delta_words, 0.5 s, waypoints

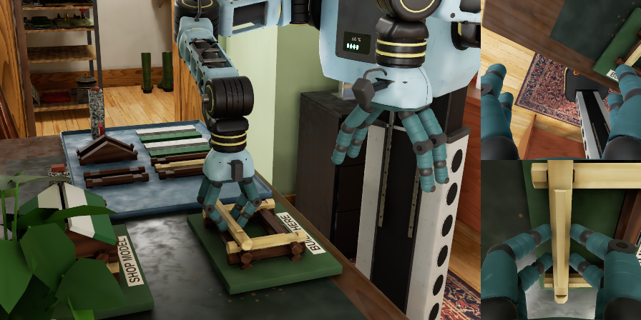R -15 460 935, 0 100 0, 94 0 34, 14, tips 19 -15 131, 19 15 131, -19 15 130, -19 -15 130. L 198 272 720, 0 100 0, -72 0 69, 112, tips 19 66 131, 19 -66 131, -19 -66 131, -19 66 131. Base. Camera 527, 0 35 94, 100 -1 0

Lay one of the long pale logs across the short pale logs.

R down 4 open 7t500496500i500505500m500505500r500495500 L right 0 tipaway 0 B500500500
